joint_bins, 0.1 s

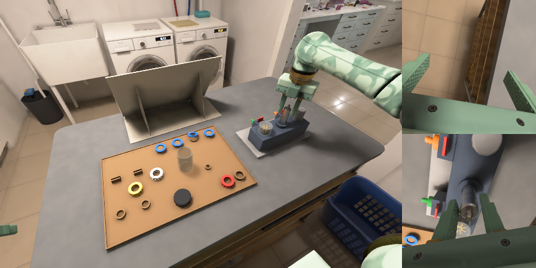R joints 78 69 -62 76 120 -117 106, 499 -531 142, 0 -1 -100, -88 -47 0, 32. L joints 28 67 -26 121 80 -92 67, 476 363 80, 42 0 -91, 0 -100 0, 110. Torso joints 287. Base. Head -25 44. Camera 161 -35 526, 65 -30 -70, -42 -91 0

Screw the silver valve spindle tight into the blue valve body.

124 127 133 128 127 126 88 74 128 128 128 128 128 128 128 255 128 128 128 128 128 128
